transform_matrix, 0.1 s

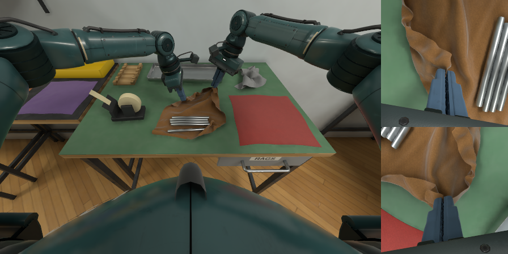R 603 -100 911, 0 27 -96, 65 73 21, 2. L 562 31 876, 5 -26 -96, -100 1 -5, 2. Base. Head 0 50. Camera 106 0 1226, 64 0 -77, 0 -100 0
right matrix: -0.758 0.653 0.002 0.603 0.629 0.729 0.271 -0.100 0.175 0.206 -0.963 0.911; gripper: 0.002
left matrix: -0.023 -0.999 0.047 0.562 -0.964 0.010 -0.265 0.031 0.264 -0.052 -0.963 0.876; gripper: 0.002
base: 0.000 0.000 0.000
head: 0.001 0.872

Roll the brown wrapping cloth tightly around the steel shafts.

right matrix: -0.758 0.652 0.002 0.602 0.628 0.730 0.271 -0.100 0.175 0.207 -0.963 0.911; gripper: 0.000
left matrix: -0.029 -0.998 0.051 0.562 -0.965 0.015 -0.261 0.032 0.259 -0.056 -0.964 0.876; gripper: 0.005
head: 0.003 0.872
